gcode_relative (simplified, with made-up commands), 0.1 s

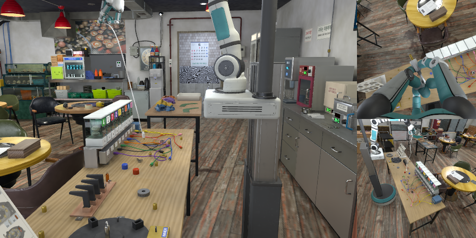R 688 -152 1612, 66 -3 -75, -73 -27 -63, 39, tips 0 28 100, 14 -1 145, 16 22 108, -16 22 109, -13 -2 144. Base. Camera 141 1248 1418, 11 -97 -21, -99 -12 -1

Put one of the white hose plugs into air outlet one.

G91 G1 X12.9 Y13.3 Z-15.9 A0.7 B0.4 C1.2 S38.7
